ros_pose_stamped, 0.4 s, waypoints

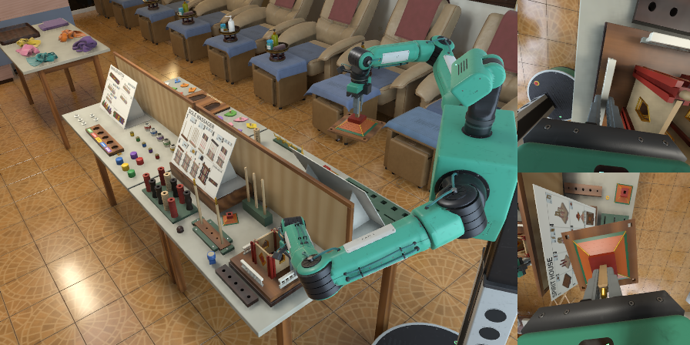R 454 -360 1322, 0 0 -100, -29 -96 0, 14. L 563 146 905, 0 -1 -100, 85 -52 0, 11. Base. Camera 185 1267 2166, 33 -75 -57, -93 -36 -7
right_pose: {position: {x: 0.4541, y: -0.3602, z: 1.3218}, orientation: {x: 0.989, y: -0.148, z: -0.001, w: 0.002}}
right_gripper: {position: 0.0139}
left_pose: {position: {x: 0.5626, y: 0.1459, z: 0.9054}, orientation: {x: 0.873, y: 0.488, z: -0.004, w: 0.004}}
left_gripper: {position: 0.0111}
base: {forward: 0.0000, left: 0.0000, turn_left: 0.000}

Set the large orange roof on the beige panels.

right_pose: {position: {x: 0.4540, y: -0.3601, z: 1.3229}, orientation: {x: 0.989, y: -0.148, z: 0.000, w: 0.002}}
right_gripper: {position: 0.0071}
left_pose: {position: {x: 0.5625, y: 0.1460, z: 0.8961}, orientation: {x: 0.873, y: 0.488, z: -0.004, w: 0.004}}
left_gripper: {position: 0.0062}
